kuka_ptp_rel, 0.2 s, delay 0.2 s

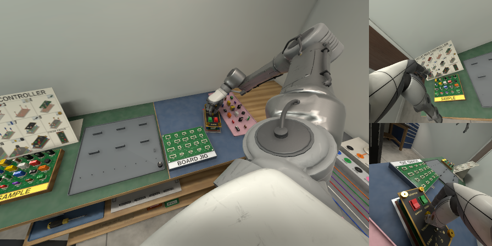R joints 66 91 -121 78 -6 56 47, 462 -556 69, 1 5 -100, 22 97 5, 1, tips 16 37 135, 17 62 136, 7 47 76, -11 44 67. L joints 51 73 -16 127 73 -99 54, 579 344 418, 0 0 -100, -100 0 0, 104, tips 9 10 133, 25 -112 135, 6 -113 135, -11 -113 131. Torso joints 826. Base. Head -39 48. Camera 116 -51 643, 51 -42 -75, -63 -77 0

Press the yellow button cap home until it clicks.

R: PTP_REL {A1 0.19, A2 0.29, A3 0.01, A4 0.32, A5 -0.26, A6 -0.03, A7 0.20}
R: GRIP(0.4)
L: PTP_REL {A1 -0.04, A2 0.04, A3 0.05, A4 0.03, A5 0.02, A6 0.02, A7 0.01}
